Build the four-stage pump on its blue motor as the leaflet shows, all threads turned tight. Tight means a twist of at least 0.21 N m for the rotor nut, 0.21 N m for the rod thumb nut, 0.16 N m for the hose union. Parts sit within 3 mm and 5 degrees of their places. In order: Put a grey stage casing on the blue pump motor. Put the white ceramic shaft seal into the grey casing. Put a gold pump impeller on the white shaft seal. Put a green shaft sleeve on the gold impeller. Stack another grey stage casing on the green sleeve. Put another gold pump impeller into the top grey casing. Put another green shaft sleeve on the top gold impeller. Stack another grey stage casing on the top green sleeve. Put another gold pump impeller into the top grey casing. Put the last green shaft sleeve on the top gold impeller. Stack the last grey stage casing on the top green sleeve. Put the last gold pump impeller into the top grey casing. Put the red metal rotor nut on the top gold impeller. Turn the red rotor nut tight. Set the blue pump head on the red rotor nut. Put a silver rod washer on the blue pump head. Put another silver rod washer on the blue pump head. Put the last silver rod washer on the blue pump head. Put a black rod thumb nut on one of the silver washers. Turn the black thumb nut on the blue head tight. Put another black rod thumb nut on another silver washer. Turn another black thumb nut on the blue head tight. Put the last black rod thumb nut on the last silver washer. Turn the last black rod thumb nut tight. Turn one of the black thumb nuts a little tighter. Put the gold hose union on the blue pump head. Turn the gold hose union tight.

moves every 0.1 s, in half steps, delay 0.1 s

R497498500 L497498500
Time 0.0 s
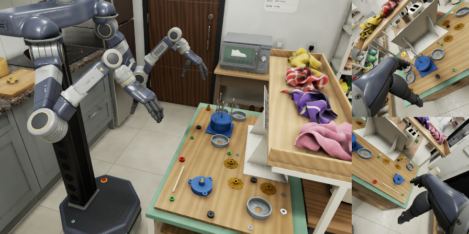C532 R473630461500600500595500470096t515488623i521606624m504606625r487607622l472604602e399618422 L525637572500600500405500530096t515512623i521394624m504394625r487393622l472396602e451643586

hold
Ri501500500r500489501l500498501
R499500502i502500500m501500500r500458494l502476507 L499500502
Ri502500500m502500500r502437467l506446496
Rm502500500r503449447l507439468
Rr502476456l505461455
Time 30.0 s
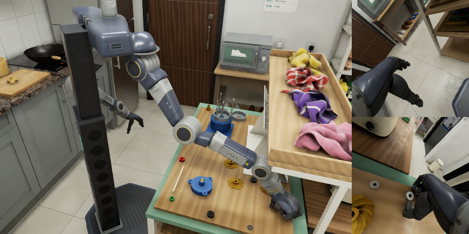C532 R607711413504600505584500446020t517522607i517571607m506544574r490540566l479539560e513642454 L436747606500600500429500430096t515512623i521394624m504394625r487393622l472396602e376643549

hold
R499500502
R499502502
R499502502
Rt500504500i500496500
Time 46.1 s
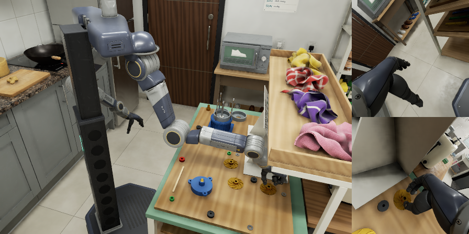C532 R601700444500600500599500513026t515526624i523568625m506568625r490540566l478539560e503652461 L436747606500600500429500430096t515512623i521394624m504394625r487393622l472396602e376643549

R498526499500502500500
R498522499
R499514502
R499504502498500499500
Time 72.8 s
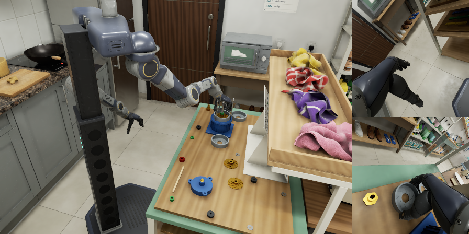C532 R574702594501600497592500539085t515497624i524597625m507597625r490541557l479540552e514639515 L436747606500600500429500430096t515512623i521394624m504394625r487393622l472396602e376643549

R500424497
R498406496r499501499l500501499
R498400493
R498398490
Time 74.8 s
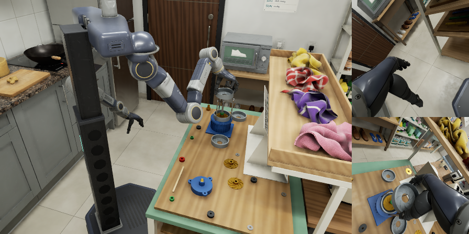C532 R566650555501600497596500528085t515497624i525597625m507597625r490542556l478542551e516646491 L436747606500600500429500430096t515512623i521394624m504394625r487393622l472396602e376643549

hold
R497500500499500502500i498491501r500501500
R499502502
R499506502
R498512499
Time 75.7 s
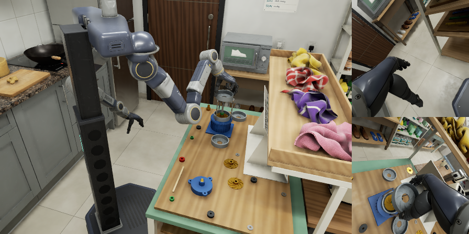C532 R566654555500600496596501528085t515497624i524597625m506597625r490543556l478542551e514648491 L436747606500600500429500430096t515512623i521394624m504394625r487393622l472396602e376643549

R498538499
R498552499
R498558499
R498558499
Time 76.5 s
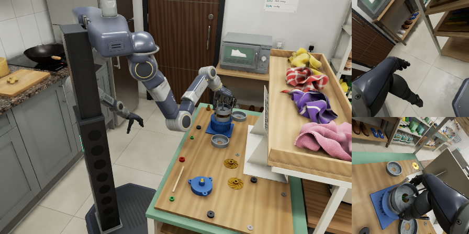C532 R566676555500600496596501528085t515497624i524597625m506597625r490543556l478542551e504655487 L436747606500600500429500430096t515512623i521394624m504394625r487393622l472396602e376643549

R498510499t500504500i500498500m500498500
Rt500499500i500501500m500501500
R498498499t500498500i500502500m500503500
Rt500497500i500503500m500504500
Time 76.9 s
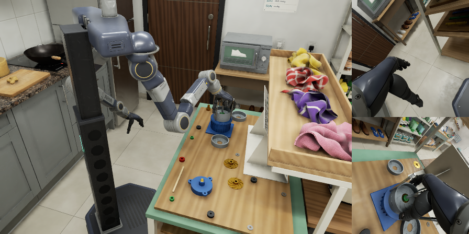C532 R566679555500600496596501528088t515495624i524598625m506598625r490543556l478542551e503655486 L436747606500600500429500430096t515512623i521394624m504394625r487393622l472396602e376643549

Rt500497500i500504500m500504500
Rt500494499i500504500m500506500r500498503l501498504
Ri499504499m500505500r500497504l500499503
Ri499503499r500498506l501498506
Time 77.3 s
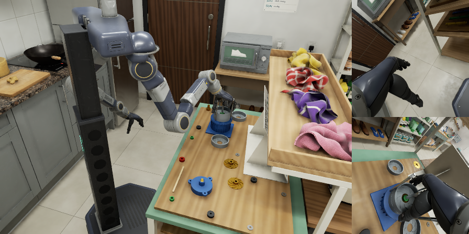C532 R566679555500600496596501528096t515490623i524604625m506604625r490542558l478541553e503655486 L436747606500600500429500430096t515512623i521394624m504394625r487393622l472396602e376643549

Rl500499503
Rl500500503
Rr500500502l500500502
Rr500500502
Rr500500502
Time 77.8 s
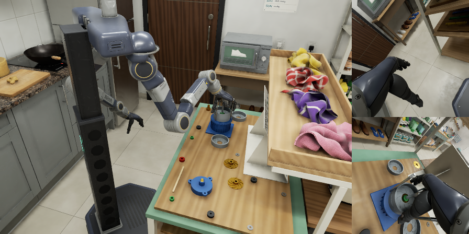C532 R566679555500600496596501528096t515488623i523606624m506606625r490540564l478539558e503655486 L436747606500600500429500430096t515512623i521394624m504394625r487393622l472396602e376643549

Rr500500502l501500501
hold
Rl501500501
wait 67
R498486499
R498470499
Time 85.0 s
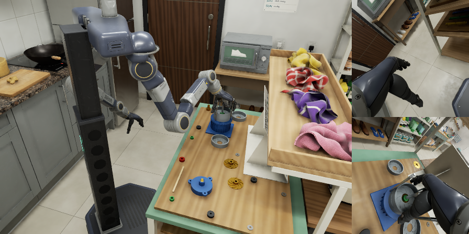C532 R566678555500600496596501528096t515488623i523606624m506606625r490540566l479539559e503655487 L436747606500600500429500430096t515512623i521394624m504394625r487393622l472396602e376643549

R498446499e527484504
R498426499e538476507
R498412496
R492408494t500509501i500492501m500496500
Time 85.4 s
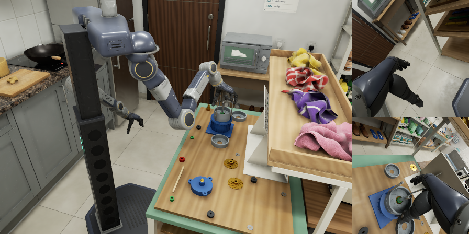C532 R566665555500600497596501528096t515488623i523606624m506606625r490540566l479539559e508652488 L436747606500600500429500430096t515512623i521394624m504394625r487393622l472396602e376643549

R475424480500506500500t500516501i500484501m500488500
R457446465500512500500t500515501i500485501m500488500
R439466448500516500500t500512500i500487500m500488500
R430484438500520500500t500514500i500487500m500488500
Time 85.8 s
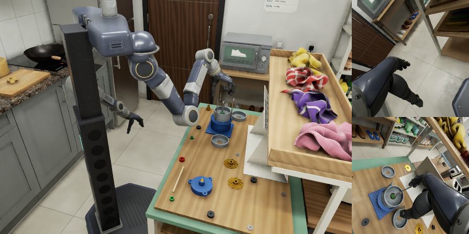C532 R558650548501600497598500520071t515505624i523588625m506593625r490540566l479539559e511650489 L436747606500600500429500430096t515512623i521394624m504394625r487393622l472396602e376643550

R431512442500524500500t500514500i500488500m500488500
R441542449502524501500t500513500i500488500m500488500e437536472
R458570463499522502500t500510500i500488500m500488500
R473590476499522502500t500508500i500495500m500488500
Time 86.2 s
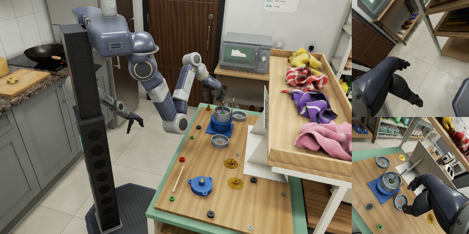C532 R546658537500600498600500503040t515520624i523573625m506578625r490540566l479539559e497658483 L436747606500600500429500430096t515512623i521394624m504394625r487393622l472396602e376643549

R480600484500522500500t500502500i500495500m500493500
R481600485501520498500t500503500m500495500
R483592486501518498500m500499500
R486580489500516500500t500507498i500496499m500497499r500500498l500500499
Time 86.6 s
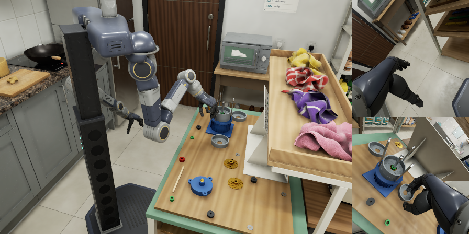C532 R542679534500600498599500488029t515525625i523568625m506570625r490540566l479539559e476663480 L436747606500600500429500430096t515512623i521394624m504394625r487393622l472396602e376643549

R489558491500512500500t500502500i500499500m500499500r500500501l500499500
R494534495t500505499i500497499m500496499r500500499l500500499
R497514497500502500500t500499500i500501500m500499500r500500501l500500501
R498504499500502500500t500498500i500502500
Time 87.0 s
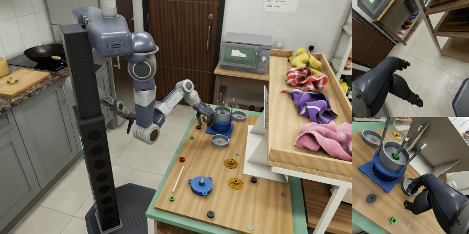C532 R540688533499600498598500482022t515529624i523565625m506567625r490540565l478539559e470663479 L436747606500600500429500430096t515512623i521394624m504394625r487393622l472396602e376643549

hold
Rt500498501
hold
B501503498
B502507495
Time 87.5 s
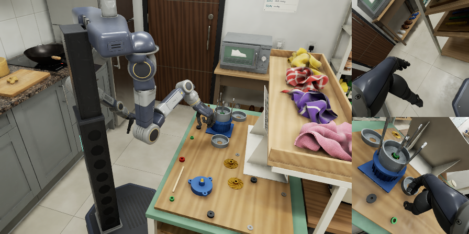C532 R540688533500600498598500481027t515526624i523568625m506567625r490540566l478539560e470663479 L436747606500600500429500430096t515512623i521394624m504394625r487393622l472396602e376643550

B503513491
B504519488
B505524484
B506529480
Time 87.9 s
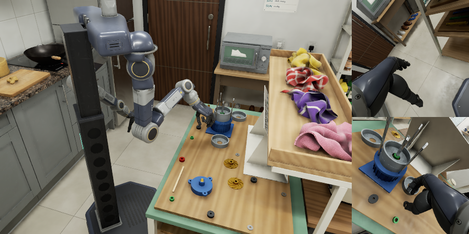C532 R539688536499600498598500478027t515526625i523568625m506567625r490540566l478539560e467663486 L437747612500600500427500432096t515512623i521394624m504394625r487393622l472396602e376643559

B508533477
B509538474
B510542471
B511546468
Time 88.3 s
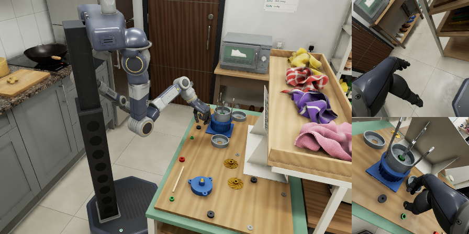C532 R536688543499600498596500471027t515526625i523568625m506567625r490540566l478539560e460663499 L440747626500600500422500438096t515512623i521394624m504394625r487393622l472396602e375643580

B513550466
B514554463
B514557461
B515560459
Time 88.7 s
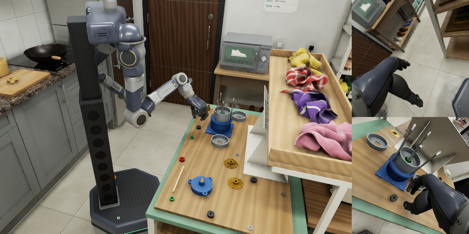C532 R533688554499600498592500461027t515526625i523568625m506567625r490540566l478539560e452663519 L446747647500600500416500446096t515512623i521394624m504394625r487393622l472396602e377643609

B516562457
B517564455
B517566454
B517568453
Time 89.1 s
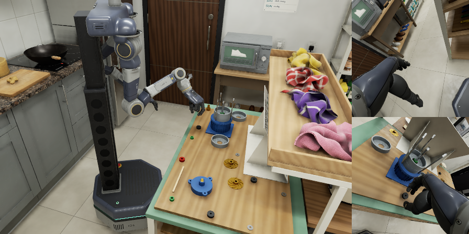C532 R531688568499600499586500449027t515526625i523568625m506567625r490540566l478539560e446663544 L457747672500600500409500458096t515512623i521394624m504394625r487393622l472396602e384643643

R500500500 B518569453
B518570453
B518570452
B518569452
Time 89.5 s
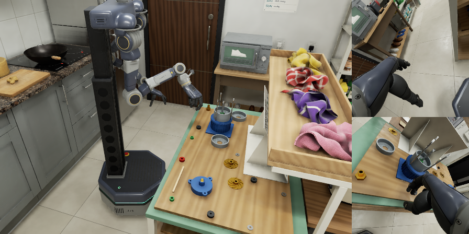C532 R530688583499600499578500437027t515526625i523568625m506567625r490540566l478539560e443663573 L473747697500600500404500472096t515512623i521394624m504394625r487393622l472396602e396643680

B518568453
B518567453
B517566454
B516565456
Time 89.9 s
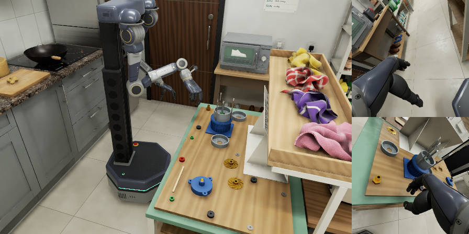C532 R532688598499600499568500426027t515526625i523568625m506567625r490540566l478539560e444663600 L492747719500600500401500486096t515512623i521394624m504394625r487393622l472396602e413643713

B516563457
B516560459
B514556461
B513553463
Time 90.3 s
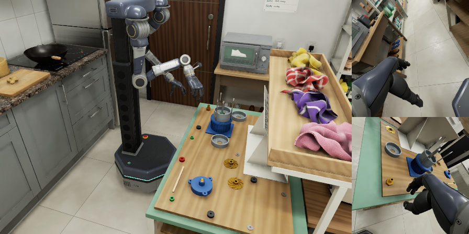C532 R536688612498600499558500418027t515526625i523568625m506567625r490540566l478539560e449663624 L512747737500600500400500499096t515512623i521394624m504394625r487393622l472396602e432643740

B512550465
B511546468
B510542471
B509538475
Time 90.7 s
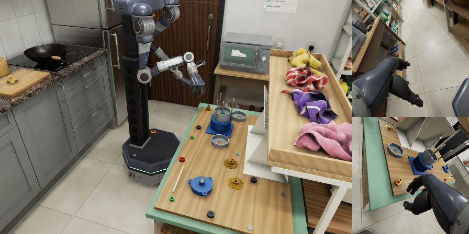C532 R540688621498600499549500413027t515526625i523568625m506567625r490540566l478539560e454663642 L529747748500600500400500510096t515512623i521394624m504394625r487393622l472396602e449643759

B508533478
B507528481
B506523484
B504518487
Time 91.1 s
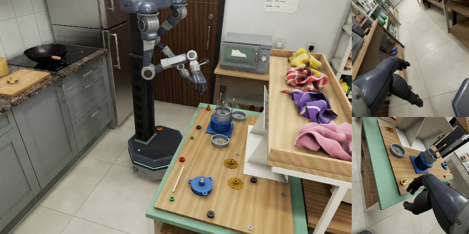C532 R543688627498600499543500410027t515526625i523568625m506567625r490540566l478539560e459663653 L541747755500600500401500516096t515512623i521394624m504394625r487393622l472396602e461643770

B502513491
B501507495
hold
hold
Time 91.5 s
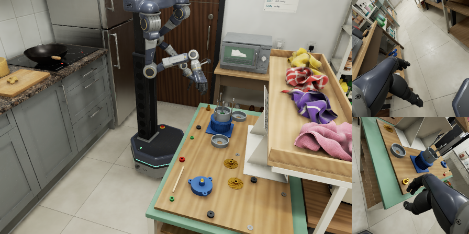C532 R544688630498600499541500409027t515526625i523568625m506567625r490540566l478539560e460663656 L545747757500600500402500519096t515512623i521394624m504394625r487393622l472396602e464643773

hold
hold
hold
hold
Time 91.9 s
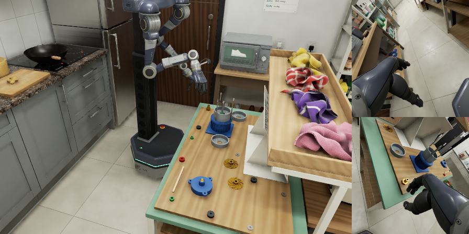C532 R544688629498600499541500409027t515526625i523568625m506567625r490540566l478539560e460663656 L545747756500600500402500518096t515512623i521394624m504394625r487393622l472396602e464643773

B502502498
B507506494
B514511488
B520516482
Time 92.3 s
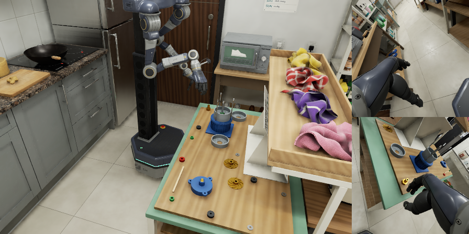C532 R545688629499600499540500408027t515526625i523568625m506567625r490540566l478539560e462663657 L547747756500600500402500520096t515512623i521394624m504394625r487393622l472396602e469643774

B526521477
B532525473
B538529468
B542533464
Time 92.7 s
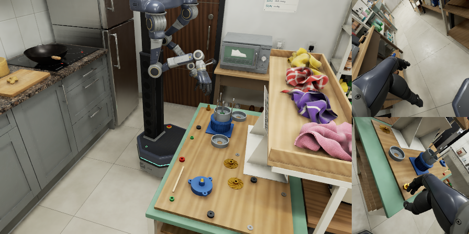C532 R553688626498600499534500406027t515526625i523568625m506567625r490540566l478539560e471663660 L563747753500600500403500526096t515512623i521394624m504394625r487393622l472396602e484643776

B546536460
B549537458
B552539456
B554541454
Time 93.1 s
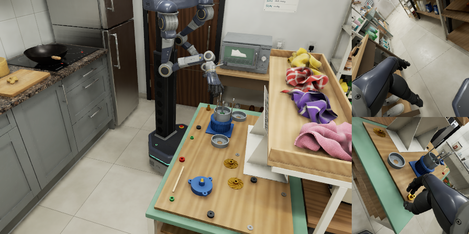C532 R569688620498600500521500402027t515526625i523568625m506567625r490540566l478539560e495663664 L596747744500600500408500539096t515512623i521394624m504394625r487393622l472396602e526643777

B555542452
B556542452
B555542453
B553541455
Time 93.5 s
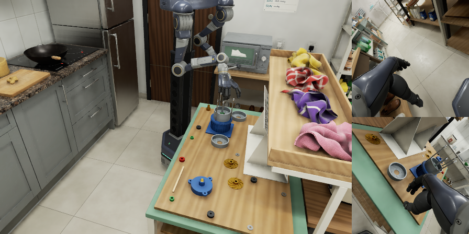C532 R584688610498600500506500400027t515526625i523568625m506567625r490540566l478539560e518663665 L630747730500600500414500552096t515512623i521394624m504394625r487393622l472396602e565643772

B551539457
B548536459
B545534461
B540531465
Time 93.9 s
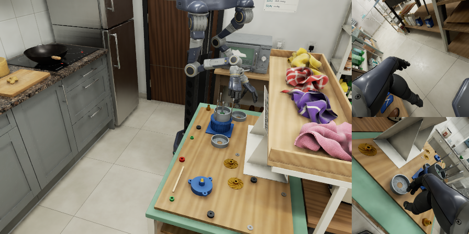C532 R596688601498600500494500400027t515526625i523568625m506567625r490540566l478539560e533663664 L655747714500600500421500561096t515512623i521394624m504394625r487393622l472396602e591643766

B535528469
B530523474
B524519479
B518514485
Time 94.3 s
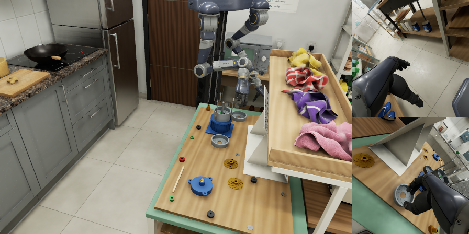C532 R605688592498600500484500401027t515526625i523568625m506567625r490540566l478539560e550663661 L676747698500600500428500569096t515512623i521394624m504394625r487393622l472396602e619643755

B511510490
B505504495
hold
hold
